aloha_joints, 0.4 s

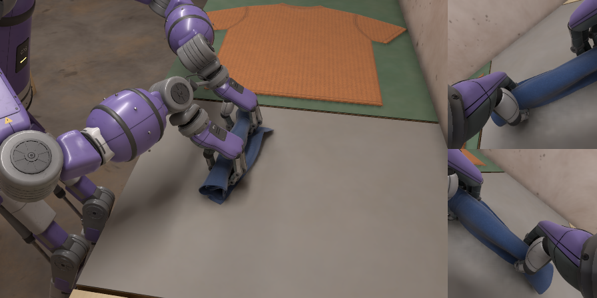R joints 70 37 -66 106 23 -75 63, 527 -105 844, 1 0 -100, 100 1 1, 17, tips 15 27 124, 21 59 125, 4 58 125, -13 55 122. L joints 80 32 -79 101 24 -75 74, 534 61 838, 1 0 -100, -100 -1 -1, 14, tips 15 -33 122, 20 -61 123, 4 -63 123, -13 -63 122. Torso joints 446. Base. Camera 652 -844 1508, -13 77 -62, 98 18 1
[1.400, 0.551, -1.387, 1.769, 0.427, -1.311, 1.291, 0.14, 0.015, -0.033, 0.122, 0.020, -0.061, 0.123, 0.004, -0.063, 0.123, -0.013, -0.063, 0.122, 1.229, 0.652, -1.160, 1.858, 0.399, -1.315, 1.107, 0.17, 0.015, 0.027, 0.124, 0.021, 0.059, 0.125, 0.004, 0.058, 0.125, -0.013, 0.055, 0.122, 0.446, 0.000, 0.000, 0.000]

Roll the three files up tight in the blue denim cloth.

[1.399, 0.551, -1.387, 1.769, 0.428, -1.310, 1.291, 0.01, 0.016, -0.041, 0.121, 0.021, -0.054, 0.123, 0.004, -0.058, 0.123, -0.013, -0.057, 0.122, 1.230, 0.651, -1.160, 1.857, 0.400, -1.317, 1.107, 0.14, 0.016, 0.029, 0.124, 0.021, 0.058, 0.125, 0.004, 0.058, 0.125, -0.013, 0.053, 0.122, 0.446, 0.000, 0.000, 0.000]
